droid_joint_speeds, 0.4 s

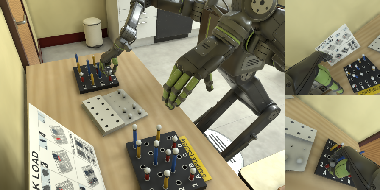R joints 100 52 -115 110 -129 60 -98, 524 -241 65, -1 1 -100, 99 -16 -1, 12, tips 14 34 124, 23 59 125, 6 62 125, -10 42 58, -21 41 53. L joints 104 67 -64 97 -98 96 -152, 477 369 359, 0 0 -100, -100 0 0, 96, tips 15 12 123, 21 -106 124, 4 -106 125, -13 -107 122, -28 -104 102. Torso joints 371. Base. Camera 737 717 678, -30 -73 -61, -93 38 0

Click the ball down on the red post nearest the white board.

[0.07, 0.03, 0.03, 0.03, 0.09, 0.06, -0.06, 0.72, 0.001, -0.007, 0.000, 0.000, 0.008, 0.000, 0.000, 0.006, 0.000, 0.000, -0.001, 0.010, -0.001, -0.006, 0.011, 0.00, 0.00, 0.00, 0.00, 0.00, 0.00, 0.00, 0.00, 0.000, 0.000, 0.000, 0.000, 0.000, 0.000, 0.000, 0.000, 0.000, 0.000, 0.000, 0.000, 0.000, 0.000, 0.000, 0.000, 0.000, 0.000, 0.000]
